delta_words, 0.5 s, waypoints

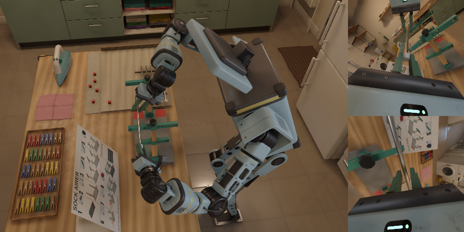R -140 1041 944, -57 82 -8, -81 -57 -11, 22. L -113 1044 736, -30 12 95, 57 82 8, 17. Base. Camera 1384, 1 76 65, 100 -2 0

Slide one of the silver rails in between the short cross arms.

R right 11 up 18 away 10 close 2 L right 4 down 1 near 27 close 17 B500500500
